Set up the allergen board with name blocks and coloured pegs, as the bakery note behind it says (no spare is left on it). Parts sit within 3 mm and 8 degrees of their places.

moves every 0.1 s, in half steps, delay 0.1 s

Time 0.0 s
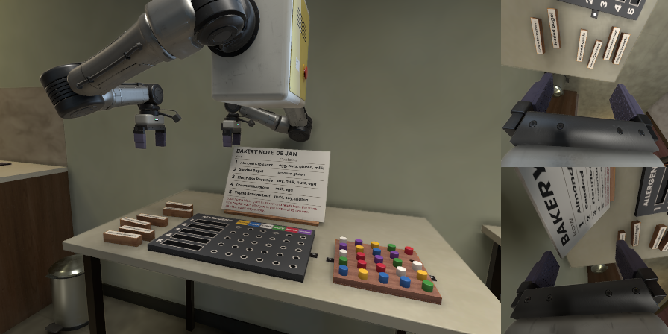C509 R479526556500600500468500405094e557504558 L411523489500600500468500405094e397484409

hold
R500494500 L500494500
R500480500e500482500 L500480500e500482500
R500464500e500464500 L500464500e500464500
R499456502e500456500 L499456502e500456500
R500458500e500458500 L500458500e500458500
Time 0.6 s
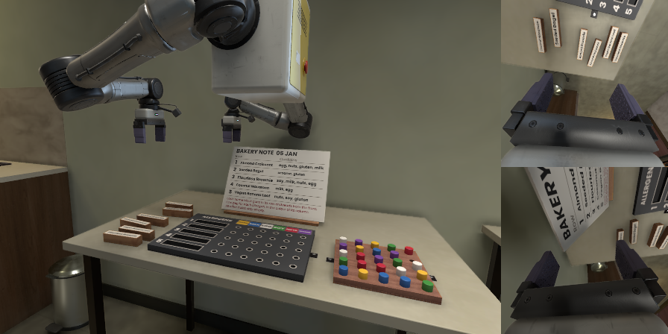C509 R479520556500600500468500405094e557500558 L411517489500600500468500405094e397480409

R500464500e501460498 L500466500e500462500
R500480500e501476498 L500482500e501476498
R500496500
hold
hold
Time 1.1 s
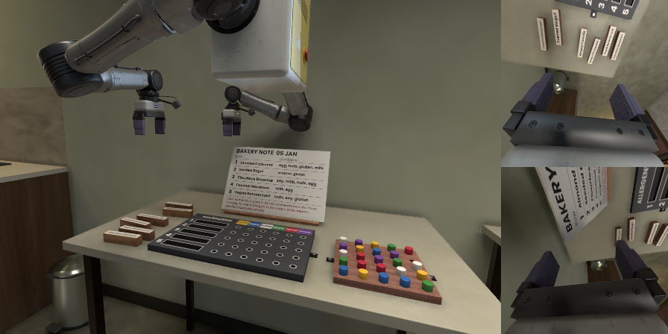C509 R479515556500600500468500405094e557492558 L411512489500600500468500405094e397472409

hold
hold
B500500502
B500500507
B500500515
B500500522
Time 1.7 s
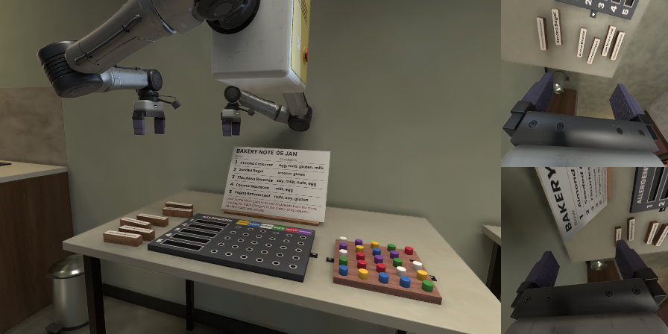C509 R478515556500600500468500405094e556493559 L410512489500600500468500405094e398472408

B500500528
B500500535
B500500541
B500500547
B500500553
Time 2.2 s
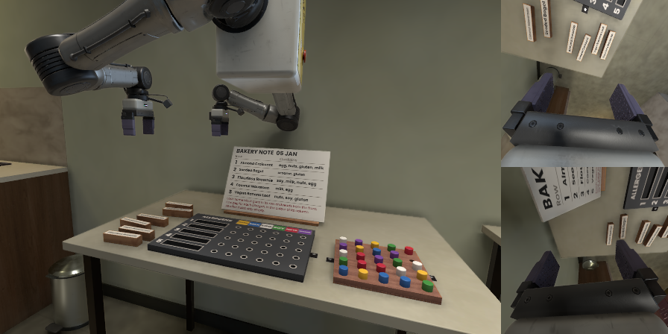C509 R464515551500600500480500402094e541493563 L404512477500600500480500402094e401472395

B500500558
B500500562
B500500567
B500500571
B500500575
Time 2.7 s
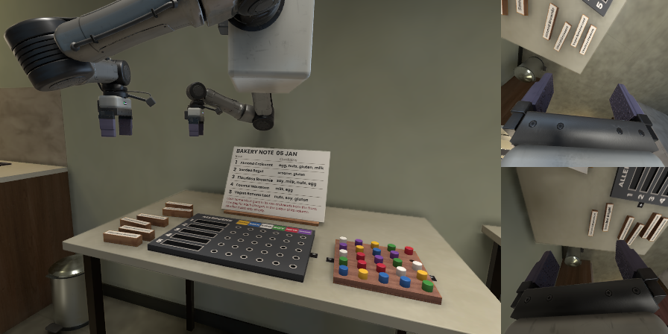C509 R439515538500600500502500400094e511493567 L398512452500600500502500400094e413472372

B500500577
B500500580
B500500582
B500500583
B500500583
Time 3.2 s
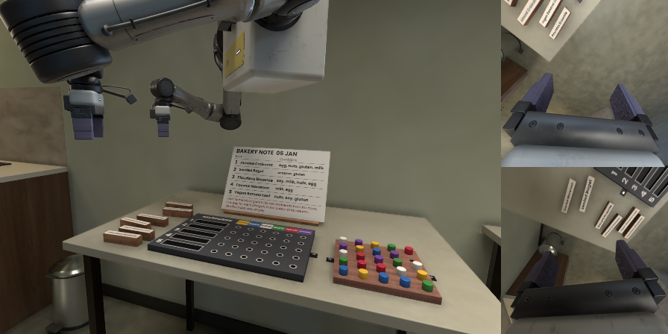C509 R411515513500600500532500405094e472493562 L397512419500600500532500405094e436472347

B500500583
B500500583
B500500582
B500500581
B500500578
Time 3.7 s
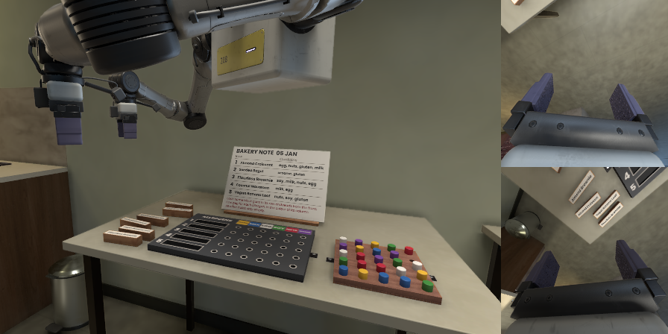C509 R392515479500600500560500420094e434493544 L408512385500600500560500420094e467472328

B500500575
B500500572
B500500568
B500500564
B500500560
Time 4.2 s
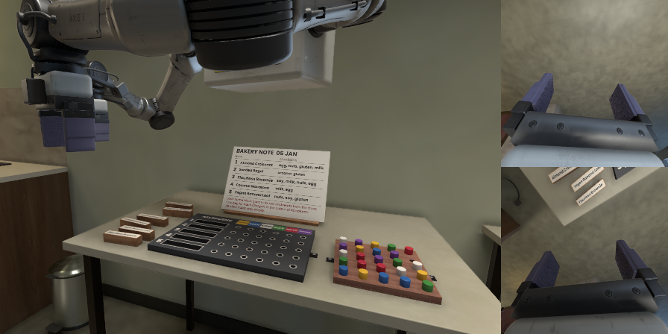C509 R384515444500600500580500440094e406493519 L426512359500600500580500440094e498472321

B500500554
B500500548
B500500543
B500500537
B500500530
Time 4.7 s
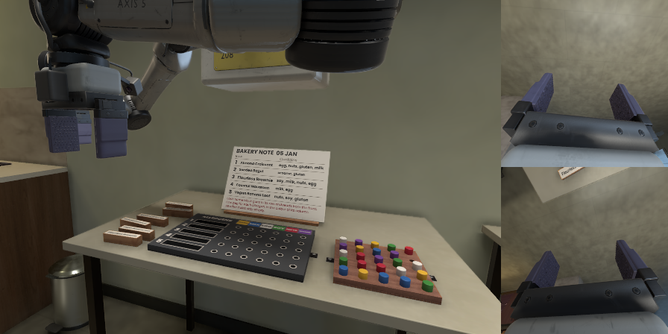C509 R385515419500600500590500457094e391493497 L443512344500600500590500457094e521472321

B500500523
B500500516
B500500510
hold
hold
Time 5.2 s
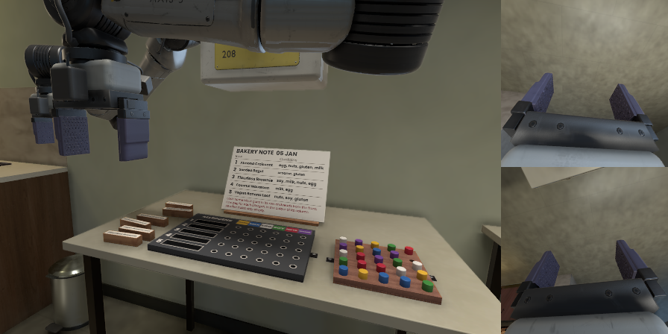C509 R386515409500600500593500464094e387493487 L451512339500600500593500464094e530472323

hold
hold
hold
hold
R499504497
R502508494499498502500
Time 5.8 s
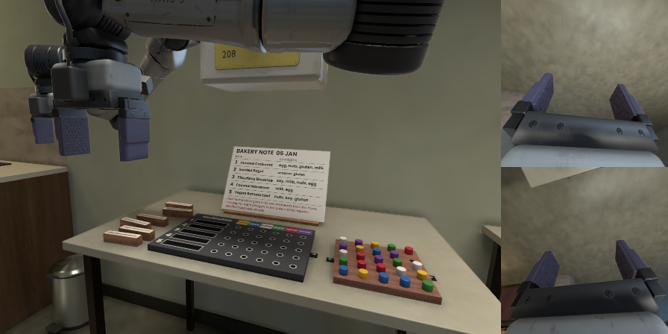C509 R386515409500600500593500464094e387493487 L451512339500600500593500464094e530472323

R503512488500496504500e492494495
R503518485500494504500e488492492
R502522482498492506500e488492492
R505526482498490506500e487490491
R506530480497490508500e485488490
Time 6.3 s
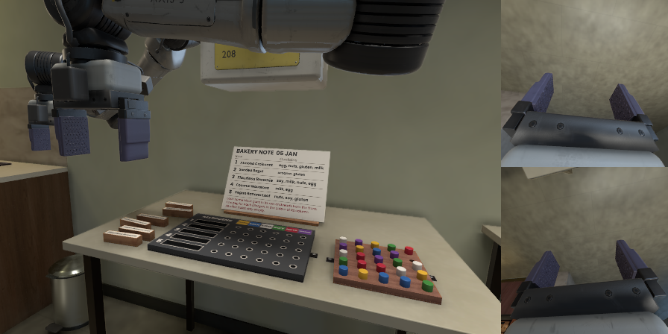C509 R387519405496600499595504469094e385491485 L451512339500600500593500464094e530473323

R505536477498488511500e484488487
R507540478498484511500e483486486
R507546481498482511500e480482487
R508548484497482512500e479482489
R509552489497478512500e479480489
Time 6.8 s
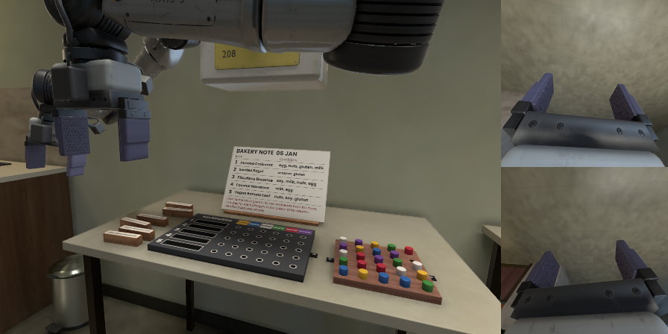C509 R389531400486599496598513483094e380488482 L451512339500600500593500464094e530472323

R510554495497476512500e479476489
R508556503499474513500e479474489
R508558510499472513500e478472490
R507558519499468513500e479470491
R508558529500466512500e478466493
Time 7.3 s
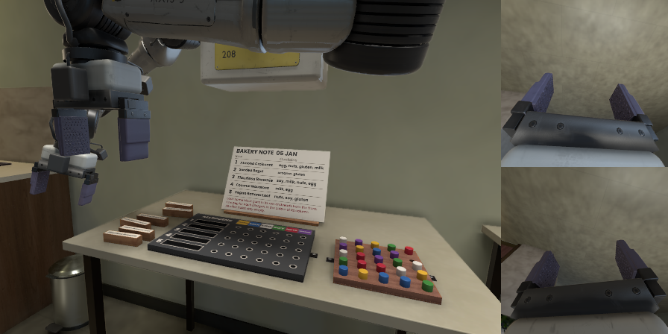C509 R391546400475596490596525507094e374482478 L451512339500600500593500464094e530473323

R507556538502466508500e480464494
R506554547503464507500e482464495
R505552558503464507500e481462497
R504548567504464505500e482464498
R505544577506462502500e484462499
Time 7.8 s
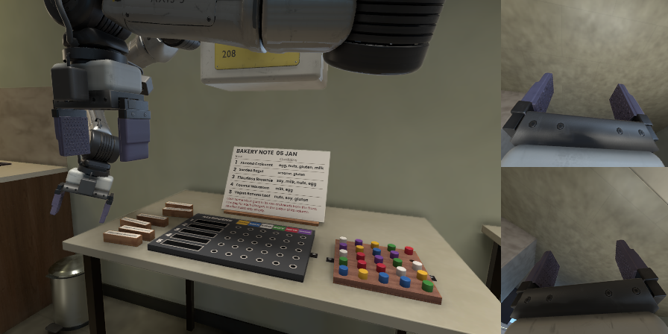C509 R393561413472594482586533539094e369472477 L451512339500600500593500464094e530472323

R505538584510462499500e486462503
R504532590511464498500e489464502
R505526596510466495500e489462502
R503518599512468493500e491462503
R502512601514470493500e492464505
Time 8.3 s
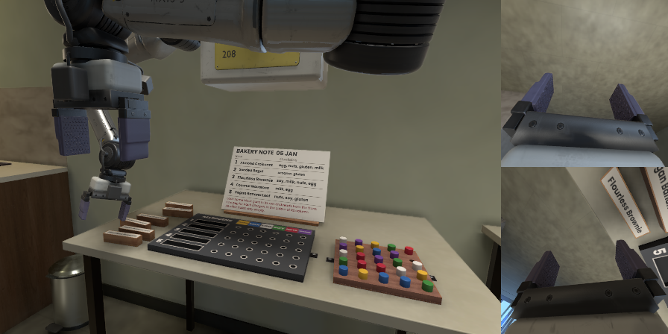C509 R394570437480596482568526568094e365462477 L451512339500600500593500464094e530472323

R504506600514474493500e493464507
R505502596514476490500e496470507
R505498591514478490500e496470507
R504494586513482491500e497474505
R504490579511484490500
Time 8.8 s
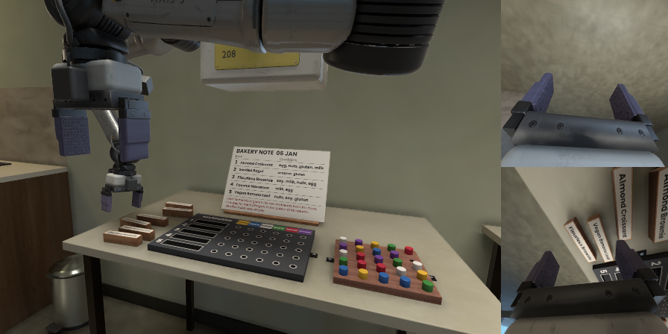C509 R395571463492599491551512585094e364453479 L451512339500600500593500464094e530473323

R504490567510486492500
R505490558510488492500
R505492544509492494500
R501492532505494496500
R500496519
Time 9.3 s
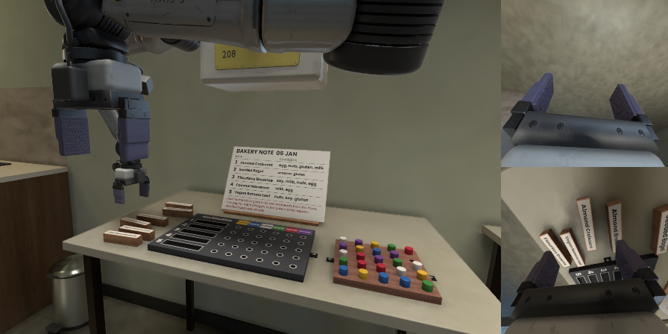C509 R396569479499600499542501591094e363448481 L451512339500600500593500464094e530472323

R502498508
hold
hold
hold
R500502500501500498460 L516512513500506500460
R500504500503500499460 L533526526500512500460
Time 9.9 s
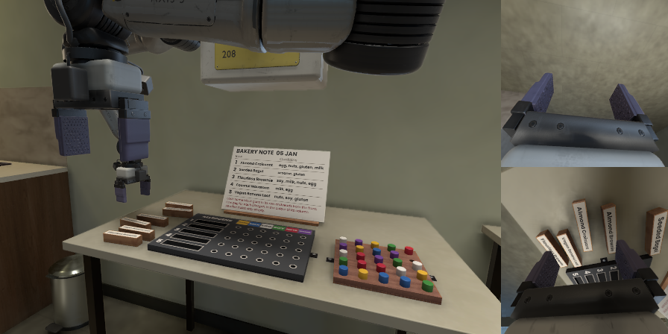C509 R397568481500600500541501591094e363447481 L451512339500600500593500464094e530472323

R502508501502500501460 L552542541500520500460
R501508498500500500500 L566552552500524500460
R500508500500500500460 L574556559500526500460
R500508500500500500460 L574556559500528500461
R500508500500500500466 L575554558501528498500
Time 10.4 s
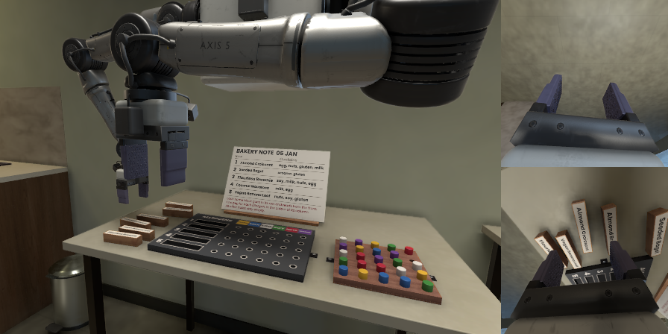C509 R397570481500600501541499591072e364449481 L465523350500600500585500448064e542480323

R500508500 L575552558501526498500e551522506
R500508500 L575550558500526500500
R500508500 L576548559500528500500
R500510500 L577548561501528498500
R500510500 L578548560501526498500
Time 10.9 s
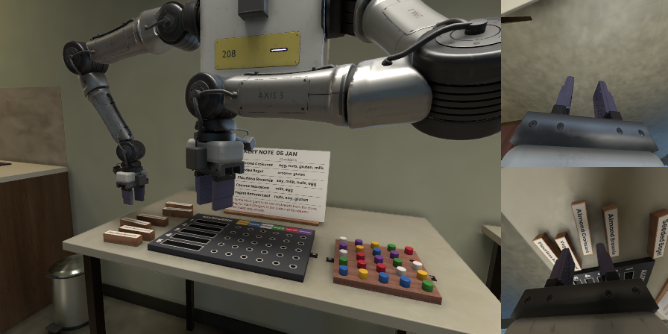C509 R397572481500600501541499591038e364451481 L486537366500600500569500427034e557488326

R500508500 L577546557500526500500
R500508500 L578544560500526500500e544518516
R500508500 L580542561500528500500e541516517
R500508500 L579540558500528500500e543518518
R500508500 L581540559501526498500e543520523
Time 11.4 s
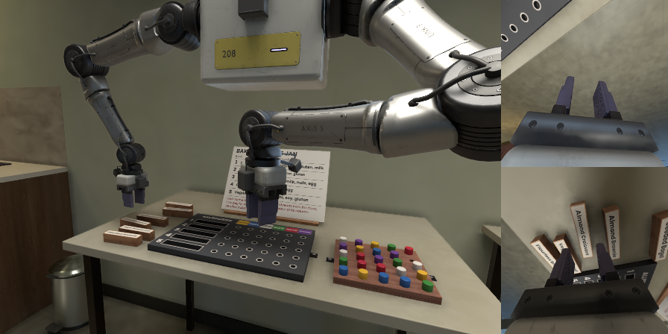C509 R397575481500600501541499591038e364453480 L507550383499600500548500412034e570494331

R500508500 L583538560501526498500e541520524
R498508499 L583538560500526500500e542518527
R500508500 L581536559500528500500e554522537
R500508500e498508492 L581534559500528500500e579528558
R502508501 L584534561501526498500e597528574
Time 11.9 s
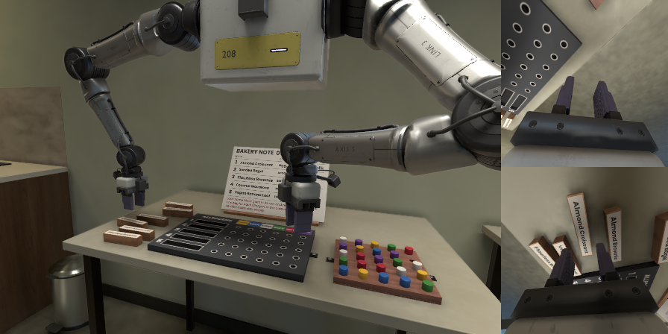C509 R397577481500600501541499591038e365455480 L528559397500600500526500404034e582499338

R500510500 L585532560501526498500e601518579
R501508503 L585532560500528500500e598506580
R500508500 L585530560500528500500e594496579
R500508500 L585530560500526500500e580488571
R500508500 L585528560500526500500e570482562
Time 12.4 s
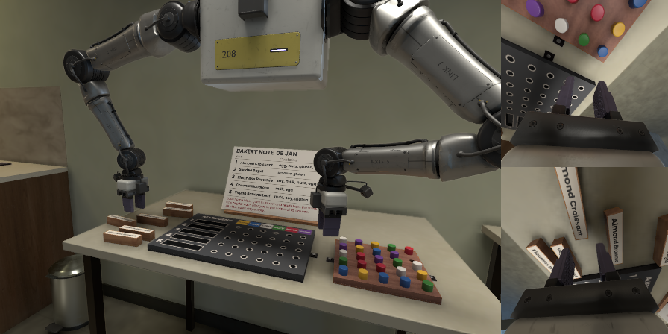C509 R397579481500600501541499591038e365458479 L553569416500600500498500400034e609503359

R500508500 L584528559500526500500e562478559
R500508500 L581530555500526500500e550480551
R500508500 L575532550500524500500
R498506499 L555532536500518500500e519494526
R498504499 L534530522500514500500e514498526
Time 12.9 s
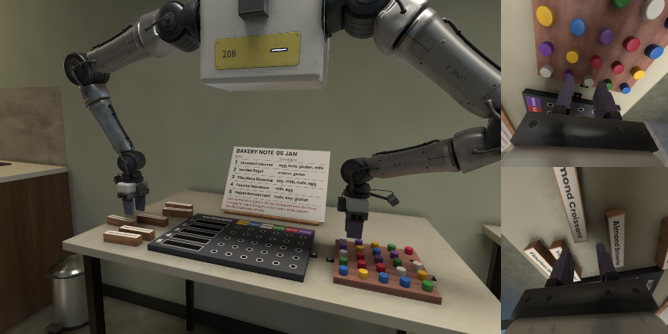C509 R397581481500600501541499591038e365460479 L576577431500600500473500404034e623498374

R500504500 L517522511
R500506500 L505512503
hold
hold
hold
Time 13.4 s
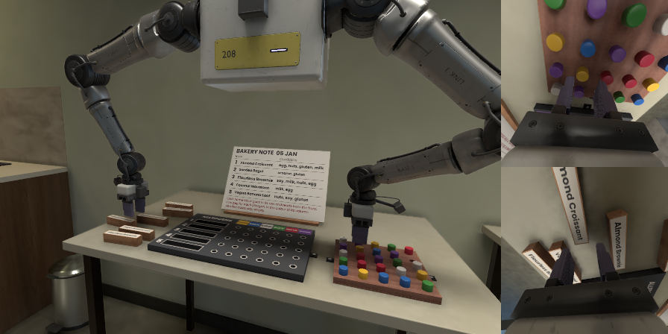C509 R397583481500600501541499591038e365461479 L580582434500600500467500406034e625498377

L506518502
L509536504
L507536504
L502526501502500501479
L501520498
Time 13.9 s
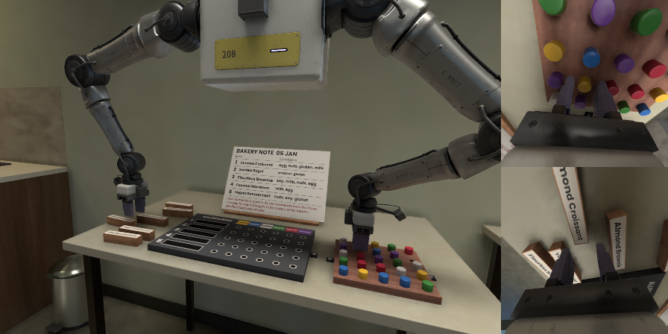C509 R396583481500600501541499591038e365461479 L582589435500600500467500405034e624500379

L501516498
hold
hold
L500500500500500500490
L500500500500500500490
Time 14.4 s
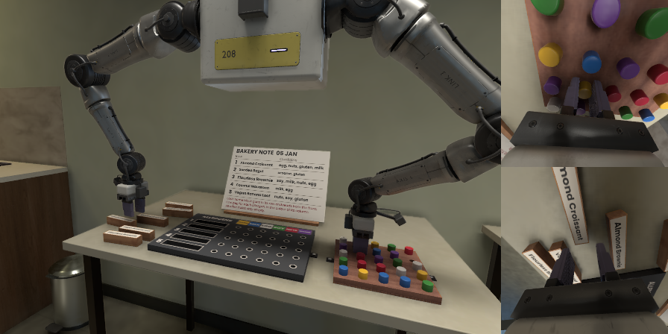C509 R396583481500600501541499591038e365461479 L582591435500600501467501405020e623501379

L500498500500500500490
R497500501 L500482500500500500490
R493500503 L497462501
R490502505 L480452509
R487502506 L459452519e490512505
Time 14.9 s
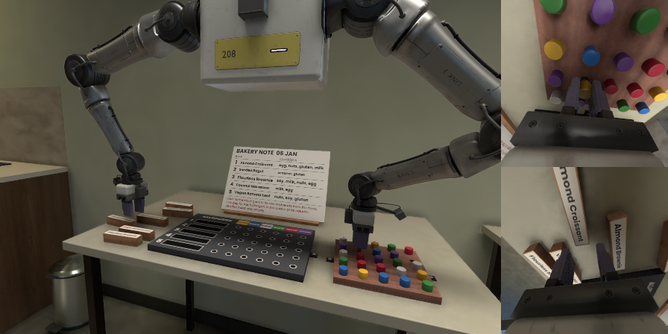C509 R396583481500600501541499591038e365461479 L581586435500600501467501405018e624500379

R484500506 L430462531e468538517
R482500505 L410474540e447558530
R482502505 L400486548e434566540
R484502506 L398496548e425566547
R487502506 L399500547e420562551
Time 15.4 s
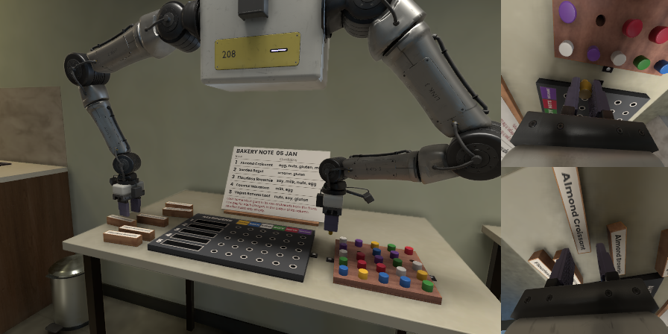C509 R391583483500600501541499591038e365460479 L559578445500600501467501405018e614510384

R485500505 L399500547e419554552
R484500506 L399500547e416548553
R484502506 L399500547e413542554
R487504506 L397500545e412536555
R485502505500502500500 L399500547e411528557
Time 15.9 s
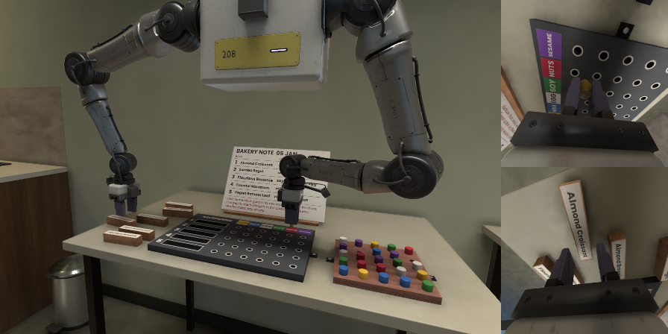C509 R387584484500600500541500591038e365459479 L532578458500600500467500405018e592525399

R484502506 L399500547e409520556
R486502507 L400498545e409512556
R487504506 L400498545e409506556
R486504503 L403500544e412502555
R486504503 L415504540e421496549
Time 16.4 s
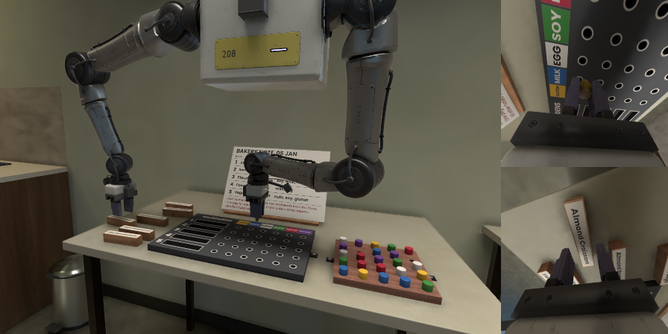C509 R383585486500600500542500591038e365459480 L504578470500600500467500405018e567530414

R487502506 L432512532e436492537
R492504505 L456524520
R496506502 L476534511
R498506499 L493530503
R500506500 L497516501
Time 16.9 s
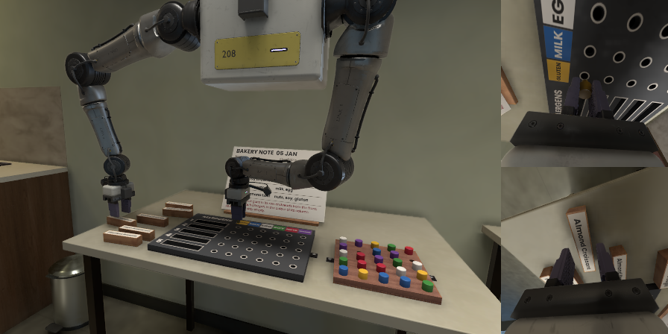C509 R381585487500600501542499591038e365459480 L490583477500600500467500405018e552528423

R500504500 L500506500
hold
hold
hold
R502518501 L501508498
R503534499500500500462 L503514499498500499500
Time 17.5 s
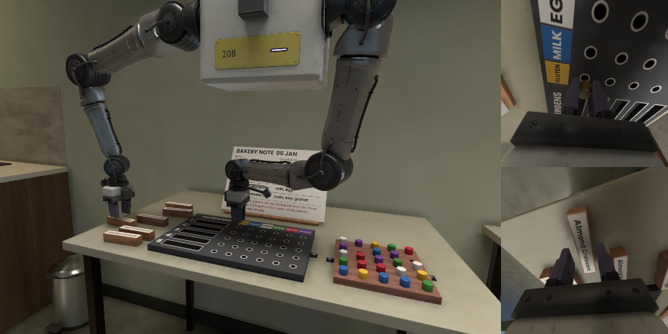C509 R381587487500600501542500591038e366460480 L490586477500600501467501405018e551528424

R506534499 L503516499
R502520501 L500512500
R499508502 L498508499
hold
L500500500
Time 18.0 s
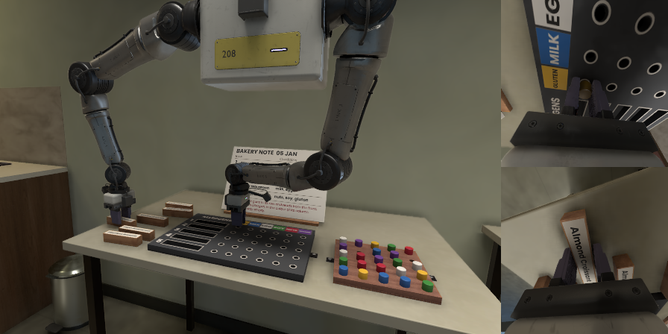C509 R381593487500600500542500591026e368466479 L490589477500600500467500405018e551528424

hold
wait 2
L500506500
L500512500
L500512500
L500508500500500500511
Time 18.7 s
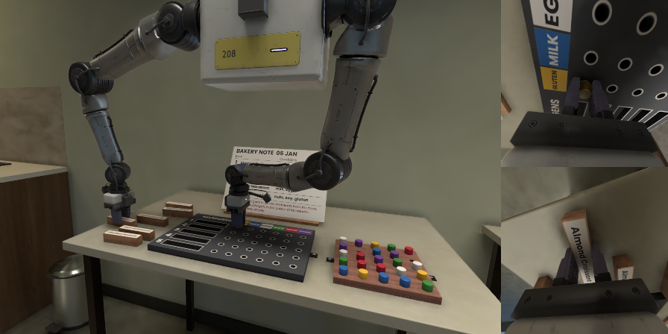C509 R381593487500600501542500591025e368466479 L490590477500600500467500405018e551528424

hold
hold
hold
hold
L500500500
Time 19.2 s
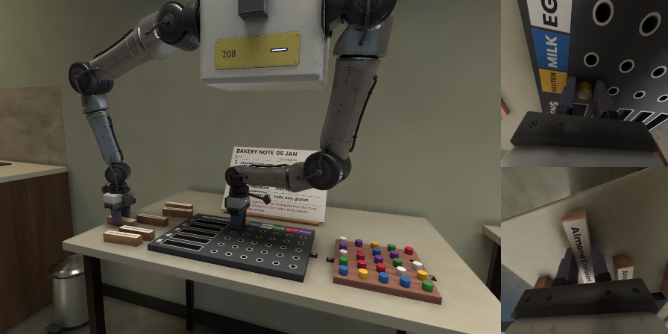C509 R381593487500600500542500591025e368466479 L490591477500600500467500405029e550528424

R500496500 L500498500
R500480500 L500482500
R500460500 L502466497500500500505
R506446499 L516462482
R517446499 L535466463
